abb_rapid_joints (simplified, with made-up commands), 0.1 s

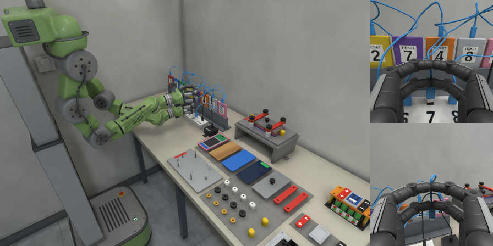R joints -10 -24 31 94 94 27 -20, 616 -203 1053, 97 -22 10, -22 -97 -2, 0, tips 18 -7 131, 18 6 132, -18 7 132, -18 -8 132. L joints -37 23 -6 55 47 47 23, 673 -76 904, 100 -5 7, -5 -100 0, 0, tips 18 6 130, 18 -4 130, -18 -7 132, -18 6 132. Torso joints 735. Base. Camera -33 -1093 1557, 45 71 -54, 83 -56 -5
T_ROB_R: MoveAbsJ [-9.9,-23.7,30.7,94.1,93.8,26.8,-19.8], v10, fine, tool0;
T_ROB_R: g_MoveTo 0.0;
T_ROB_R: Set_thumb [18.4,-6.8,131.4];
T_ROB_R: Set_index [18.4,5.9,132.4];
T_ROB_R: Set_middle [-18.4,7.2,132.0];
T_ROB_R: Set_ring [-18.4,-7.6,131.9];
T_ROB_L: MoveAbsJ [-37.2,23.3,-6.0,54.6,47.4,47.0,22.6], v10, fine, tool0;
T_ROB_L: g_MoveTo 0.0;
T_ROB_L: Set_thumb [18.4,6.3,130.4];
T_ROB_L: Set_index [18.4,-4.1,130.3];
T_ROB_L: Set_middle [-18.4,-7.3,131.7];
T_ROB_L: Set_ring [-18.4,6.4,131.5];
Set_torso [734.9];
Set_base [0.0,0.0,0.0];

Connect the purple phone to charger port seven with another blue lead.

T_ROB_R: Set_thumb [18.5,-1.8,128.4];
T_ROB_R: Set_index [18.4,-2.2,127.3];
T_ROB_R: Set_middle [-18.4,-0.8,127.0];
T_ROB_R: Set_ring [-18.4,0.5,126.8];
T_ROB_L: MoveAbsJ [-38.0,25.6,-7.0,51.0,46.9,50.6,21.7], v150, fine, tool0;
T_ROB_L: Set_thumb [18.4,-2.2,125.0];
T_ROB_L: Set_index [18.4,9.3,121.8];
T_ROB_L: Set_middle [-18.4,7.1,122.1];
T_ROB_L: Set_ring [-18.4,-7.7,121.9];
Set_base [0.1,-0.2,0.0];
